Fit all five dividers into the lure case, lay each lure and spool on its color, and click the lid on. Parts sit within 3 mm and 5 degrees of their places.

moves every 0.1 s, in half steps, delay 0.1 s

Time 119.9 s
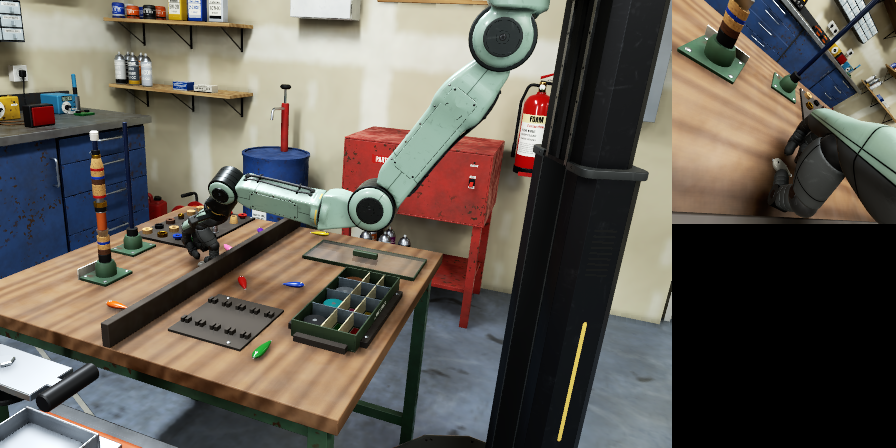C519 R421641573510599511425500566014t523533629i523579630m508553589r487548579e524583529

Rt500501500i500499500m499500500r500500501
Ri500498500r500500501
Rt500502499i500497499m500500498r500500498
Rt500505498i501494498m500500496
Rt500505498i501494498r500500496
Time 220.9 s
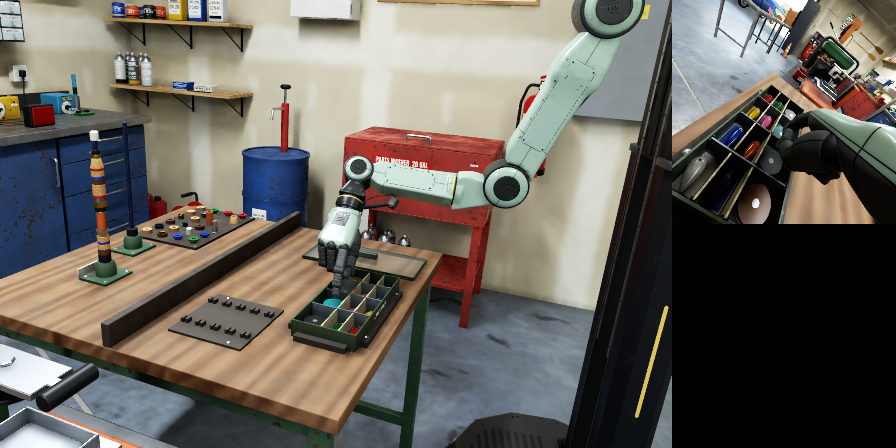C519 R509633539499600495463495407000t542593613i537632645m507548577r486545571e601573556

R500516500
R500510500
R500506500
R498502497
R496502493
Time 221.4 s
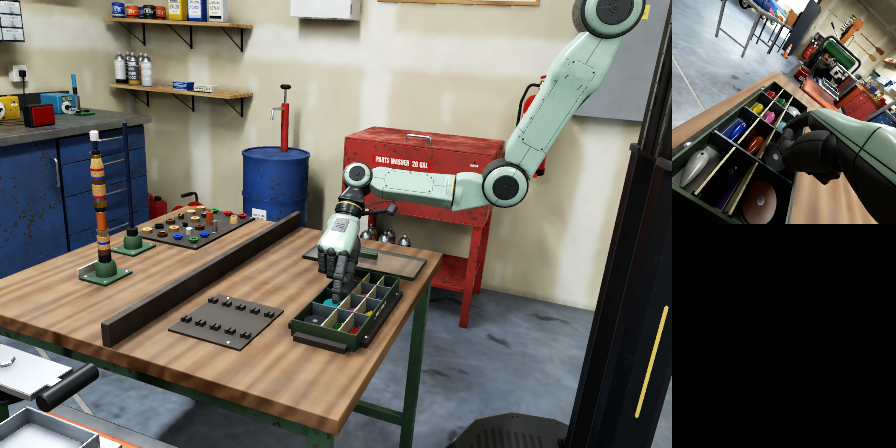C519 R509636539499600495464495407000t542593613i537632645m507548577r486545571e600573556

R493502492
R494502494i500499501
R496502498
R499502498
R499498498
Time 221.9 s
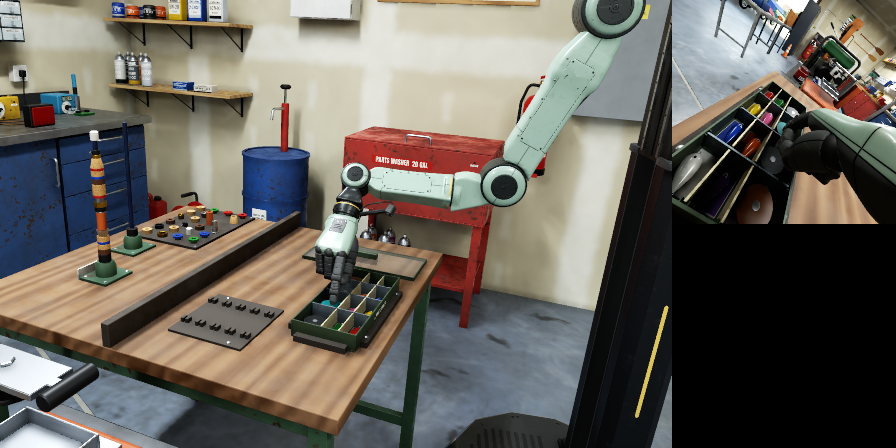C519 R508636538499600495464495407000t542593613i537633645m507548577r486545571e599573556

R500492500i500499500
R500478500
R502466503
R512462523
R521470546
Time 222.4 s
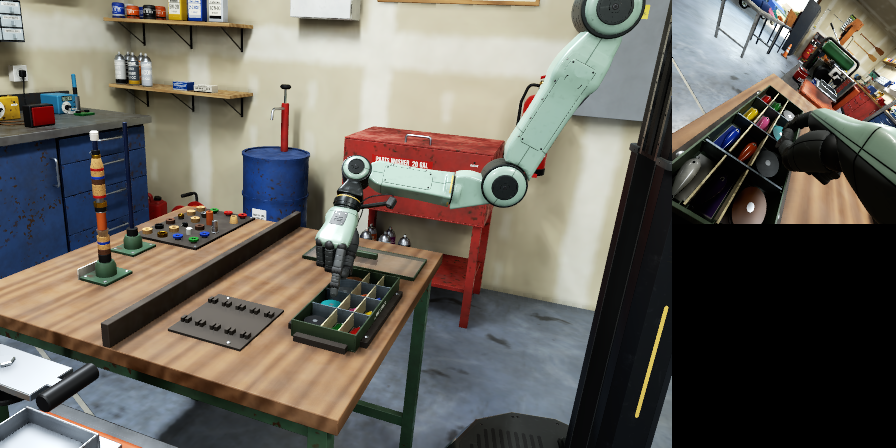C519 R508630539498600495464495407000t542593613i537632645m507548577r486545571e600573555

R525484562
R527496568
R522502557
R516502537
R509502518
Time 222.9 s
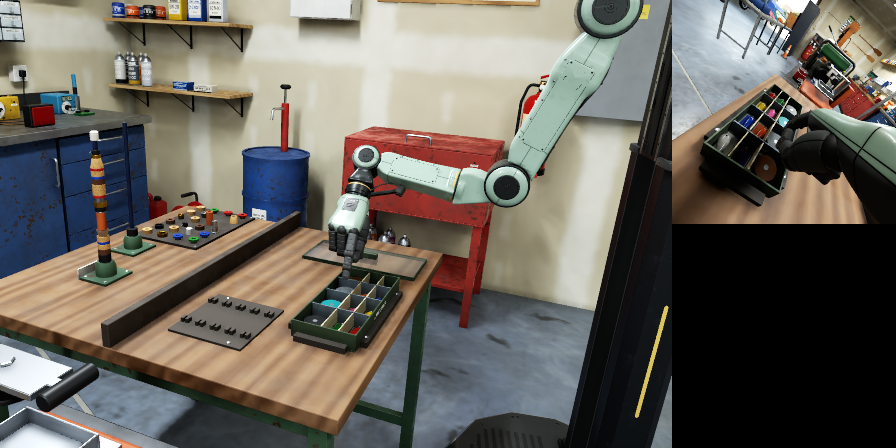C519 R515627554498600495464494407000t542593613i537632645m507548577r486545571e603574559

hold
hold
hold
R499514498
R499526498501502502500
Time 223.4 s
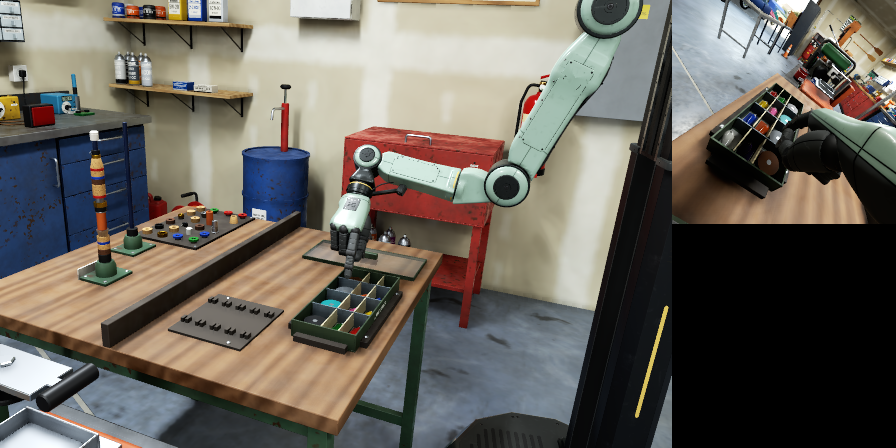C519 R516628555499600495464495407000t542593613i537632645m507548577r486545571e604574560

R500530500
R502528499
R500520500
R500514500
R500508500
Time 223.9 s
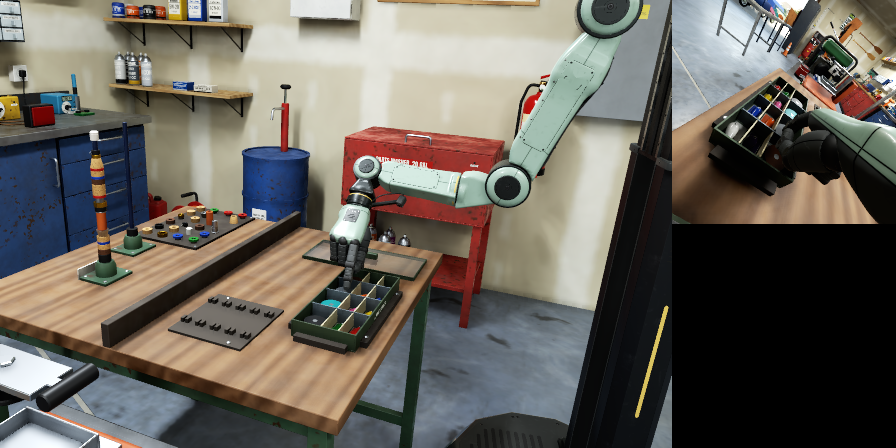C519 R516635555498600496463495407000t542593613i537632645m507548577r486545571e604574560

R500506500
R497504499
R496502498
R496502498i499499500
R495502499
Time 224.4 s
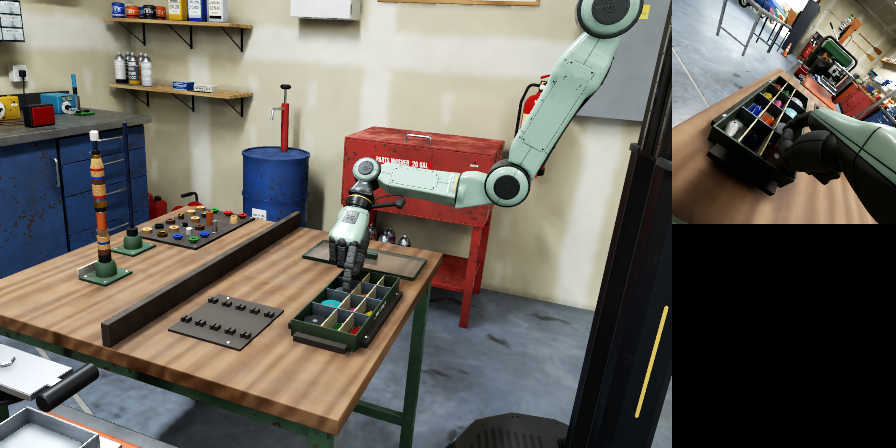C519 R515636555498600495463495407000t542593613i538632645m507548577r486545571e604574560

hold
R499500498
R500496500
R500490500
R500472500i500499501
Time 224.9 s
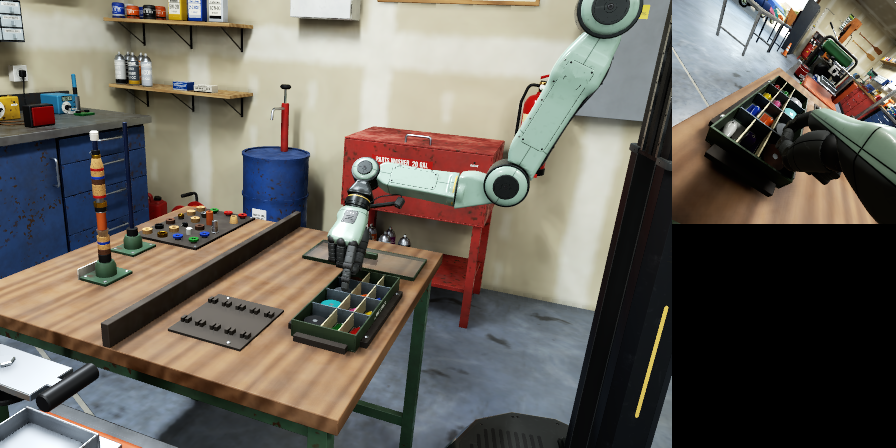C519 R515635555498600495463495407000t542593613i537632645m507548577r486545571e603574560

R500456493
R496460458
R489476420
R487490393500502500500i500501500
R485496383
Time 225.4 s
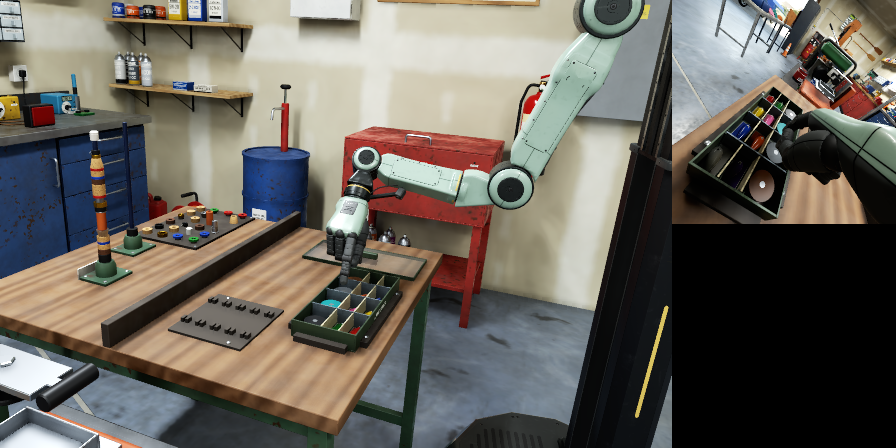C519 R513627543498600496463496407000t542593613i537631646m507548577r486545571e604574557

R486500380500502500500
R486502384
R488514407498502501500
R490528433
R494536464
